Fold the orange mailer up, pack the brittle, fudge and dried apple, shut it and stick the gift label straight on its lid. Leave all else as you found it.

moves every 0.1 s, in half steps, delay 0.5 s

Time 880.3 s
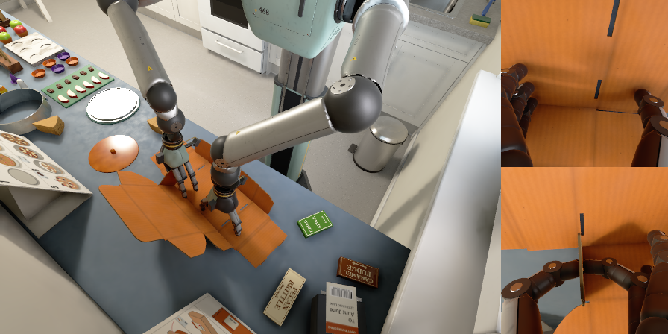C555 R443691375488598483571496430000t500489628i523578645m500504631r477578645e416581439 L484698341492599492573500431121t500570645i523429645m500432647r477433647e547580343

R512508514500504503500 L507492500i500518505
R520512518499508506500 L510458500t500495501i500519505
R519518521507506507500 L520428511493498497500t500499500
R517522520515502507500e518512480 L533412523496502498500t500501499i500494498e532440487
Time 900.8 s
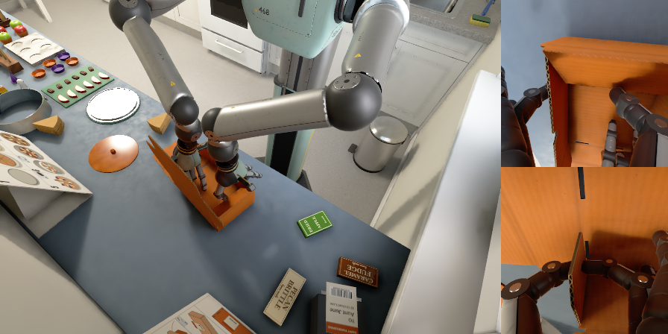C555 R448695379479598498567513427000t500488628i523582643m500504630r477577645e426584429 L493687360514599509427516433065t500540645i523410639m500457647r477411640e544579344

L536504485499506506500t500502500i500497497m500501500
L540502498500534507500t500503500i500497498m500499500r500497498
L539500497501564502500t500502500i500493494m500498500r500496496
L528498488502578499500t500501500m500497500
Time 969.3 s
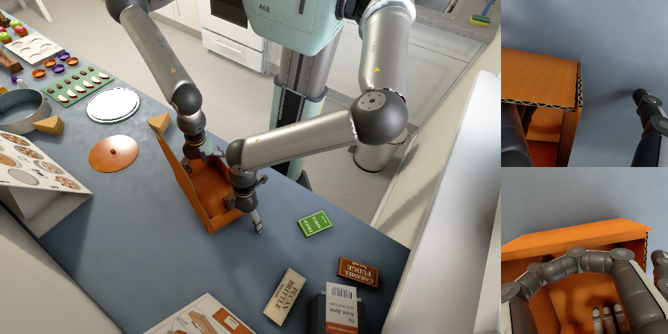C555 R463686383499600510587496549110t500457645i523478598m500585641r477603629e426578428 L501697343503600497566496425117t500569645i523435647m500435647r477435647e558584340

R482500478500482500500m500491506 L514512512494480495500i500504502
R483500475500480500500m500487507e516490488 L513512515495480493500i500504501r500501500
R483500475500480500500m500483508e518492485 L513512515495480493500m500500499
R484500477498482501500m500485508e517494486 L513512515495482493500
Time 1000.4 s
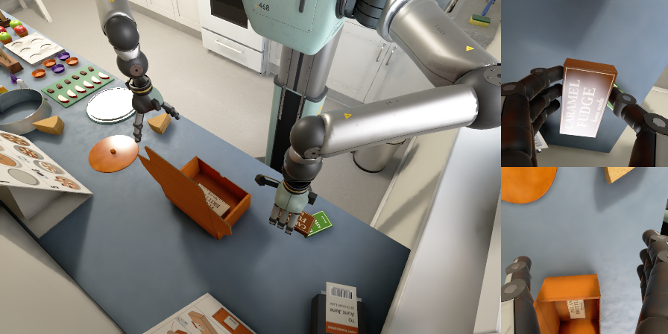C555 R425664408500600500562500578126t500424645i523573647m500574646r477574646e401558469 L524665333500600500543500590050t500536645i523470647m500468647r477462647e591567337

L389500551498508501500e385506527
L392506552500508500500e384510537
L391506550501508502500e389514544
L397506548500508503500e398512550
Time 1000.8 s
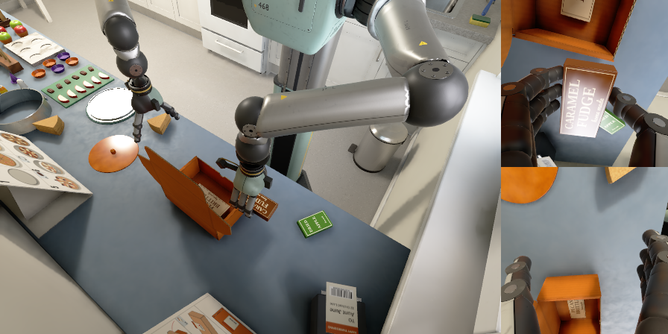C555 R425665408500600500562500578126t500424645i523573647m500574646r477574646e401559469 L499666344501600501549499587050t500536645i523470647m500468647r477462647e565568337

L439504531
L483500510
L504498499
hold
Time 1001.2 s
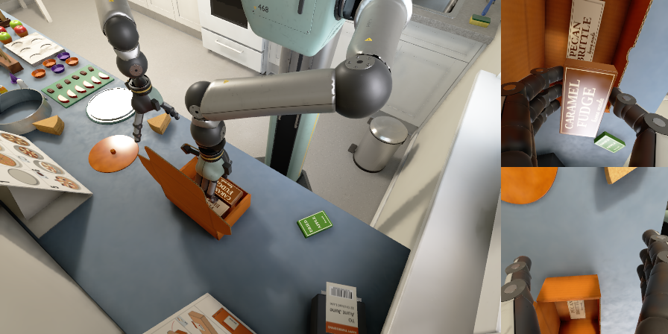C555 R424664408500600500562500578126t500424645i523573647m500574646r477574646e401558469 L475667355501600501554499584050t500536645i523470647m500468647r477462647e541570345

hold
hold
L503498500
L504498499
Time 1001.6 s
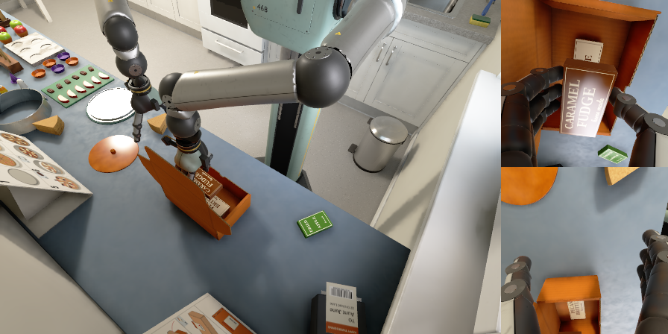C555 R424664408500600500562500578126t500424645i523573647m500574646r477574646e401559469 L466668359501600500556500583050t500536645i523470647m500468647r477462647e533571349

hold
hold
hold
hold
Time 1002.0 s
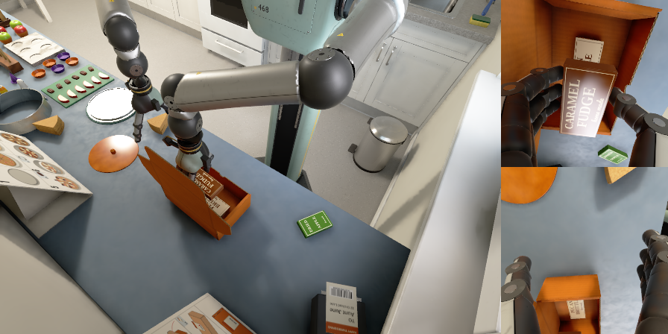C555 R424664408500600500562500578126t500424645i523573647m500574646r477574646e401559469 L466668358500600500556500583050t500536645i523470647m500468647r477462647e533571349

L502526503
L501554504
L502568503
L501564502500500500500
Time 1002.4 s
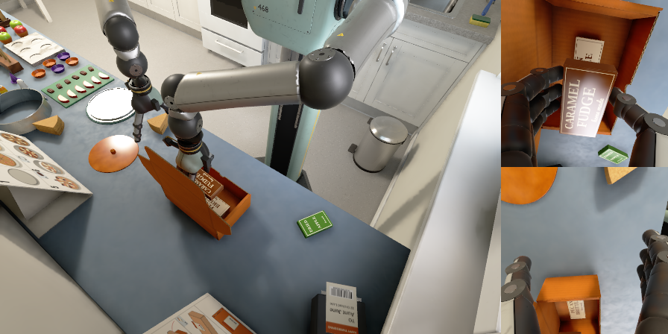C555 R424664408500600500562500578126t500424645i523573647m500574646r477574646e401559469 L466668358500600500556500583050t500536645i523470647m500468647r477462647e534571349

L504564502
L501562502e483534517
L503550500
L504534502
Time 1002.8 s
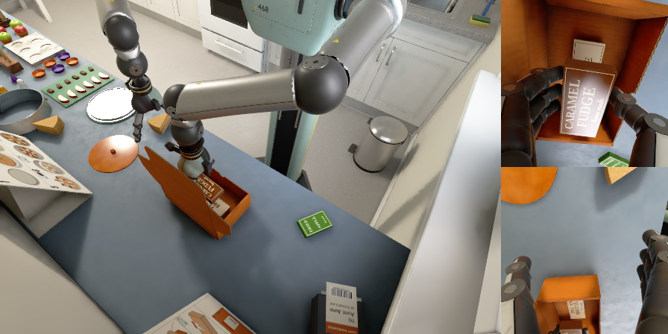C555 R424664408500600500562500578126t500424645i523573647m500574646r477574646e401559469 L466678359500600500555499583050t500536645i523470647m500468647r477462647e532577350

L504516502
hold
hold
hold
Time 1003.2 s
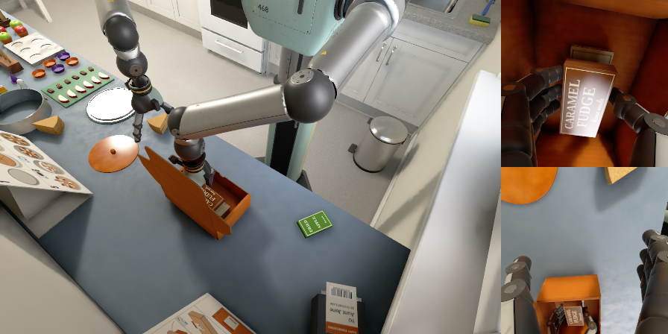C555 R424664408500600500562500578126t500424645i523573647m500574646r477574646e401558469 L466692359501600500556499583050t500536645i523470647m500468647r477462647e529585353

Lt500491499i500507499m500507499
Lt500499500i500501500m500501500
Lt500501500i500499500m500499500r500499500
hold
Lt500501500i500499500m500499500r500498500
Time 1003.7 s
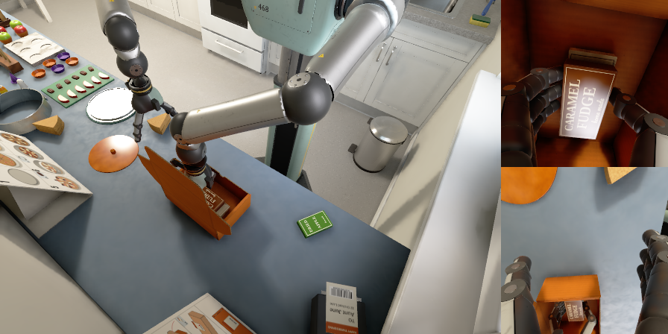C555 R424664408500600500562500578126t500424645i523573647m500574646r477574646e401559469 L466694359501600500556500583051t500537645i523470647m500468647r477462647e529586354

Li500499500m500499500r500498500
Lt500505500i500495500m500495500r500494500
Lt500507500i500490500m500491500r500494500
Lt500505500m500493500r500496500
Lr500499500
Lr500501500
Lr500502500
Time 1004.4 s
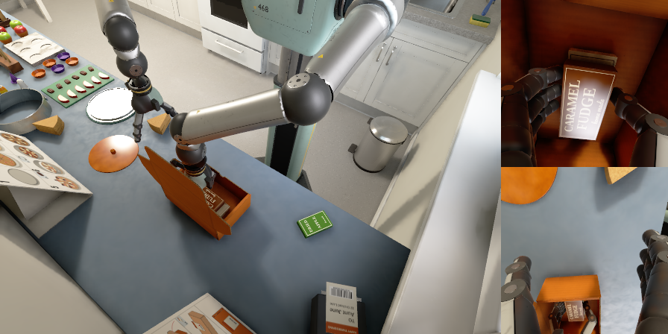C555 R424664408500600500562500578126t500424645i523573647m500574646r477574646e401559469 L466694359501600500556499583055t500538645i523468647m500466647r477460647e529586354

Lr500503500
Lr500502500
L503496500
L503494500
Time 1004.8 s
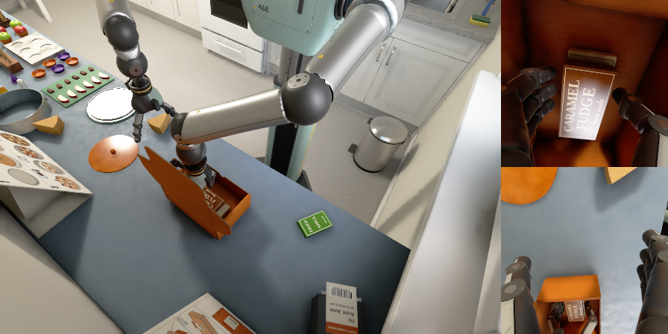C555 R424664408500600500562500578126t500424645i523573647m500574646r477574646e401558469 L466694359501600500556499583067t500543645i523458647m500459647r477457647e529586354

L504470499
L504430499
L503402500
L503394500e508438487
L503420500e501448494
L503458500e496478498
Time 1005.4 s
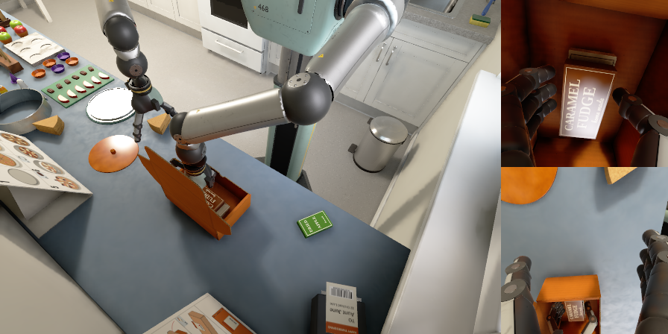C555 R424664408500600500562500578126t500424645i523573647m500574646r477574646e401559469 L466691359501600500556499583068t500544645i523458647m500459647r477458647e530585353

Le497496502
hold
hold
L554504489500534500500t500503500i500496500m500496500r500497500
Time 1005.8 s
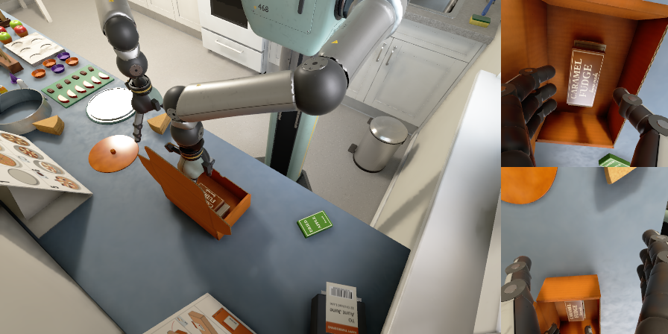C555 R424664408500600500562500578126t500424645i523573647m500574646r477574646e401558469 L466671358500600500556500583068t500544645i523458647m500459647r477458647e533572350

L603506476500568500500t500507500i500493500m500493500r500493500
L624508471501580502500t500510500i500490500m500490500r500490500
L625508473501580502500t500510500i500491500m500491500r500491500
L625508473500582500500e601476470
